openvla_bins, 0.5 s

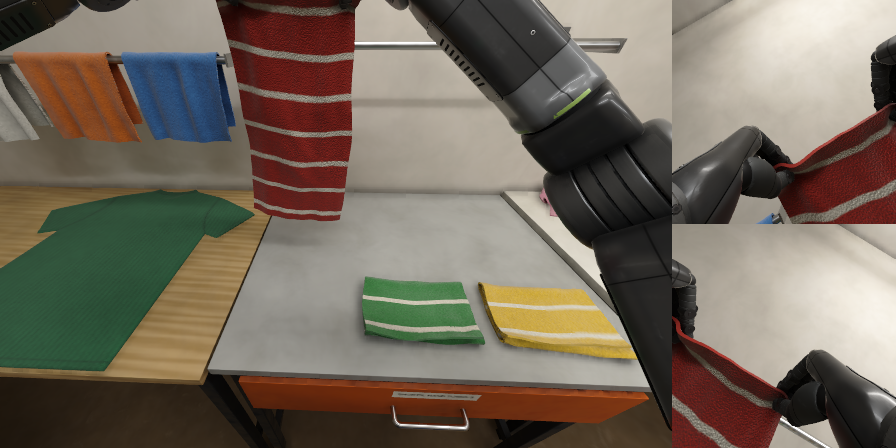R 13 -373 394, -16 -10 98, -3 -99 -11, 0, tips 15 36 125, 21 49 125, 4 48 126, -12 47 121, -28 85 110. L -171 -378 400, 24 -10 97, -7 99 12, 0, tips 16 -41 124, 22 -52 126, 5 -49 126, -12 -47 121, -27 -49 110. Base. Head 0 30. Camera 680, 0 -80 -60

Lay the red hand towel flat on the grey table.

130 145 173 123 128 128 0 128 128 128 128 128 128 128 128 128 128 128 128 128 128 128 128 145 173 122 128 128 0 128 128 128 128 128 128 128 128 128 128 128 128 128 128 128 128 128 128 128 128
